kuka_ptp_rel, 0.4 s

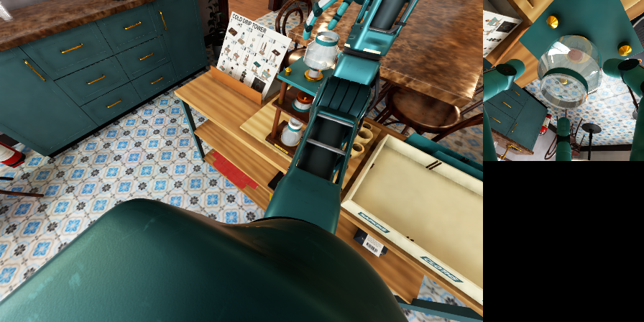R joints -11 85 73 18 -111 -165, 615 179 451, 2 32 -95, -96 -26 -11, 98, tips 0 -57 152, 50 29 152, -50 29 153. Torso joints 570. Base. Head 38 59. Camera 84 42 670, 41 32 -85, 62 -79 0

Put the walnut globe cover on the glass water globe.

PTP_REL {A1 3.47, A2 2.12, A3 2.81, A4 -1.84, A5 -1.32, A6 0.77}
GRIP(79.8)
SET_thumb({thumb_x 0.0, thumb_y 10.6, thumb_z 0.0})
SET_index({index_x -9.8, index_y -4.6, index_z 0.0})
SET_middle({middle_x 9.2, middle_y -5.9, middle_z 0.0})
